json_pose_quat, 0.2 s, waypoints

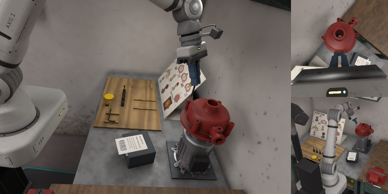R 673 101 352, 32 -27 -91, -63 -77 0, 9. Base. Camera 507 -429 637, 1 82 -58, 99 7 11
{"arm": {"position": [0.673, 0.101, 0.352], "rotation": [0.074, 0.920, -0.328, 0.201], "gripper": 0.009}, "base": [0.000, 0.000, 0.000]}

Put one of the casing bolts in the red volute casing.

{"arm": {"position": [0.670, 0.100, 0.345], "rotation": [0.075, 0.918, -0.332, 0.201], "gripper": 0.000}}
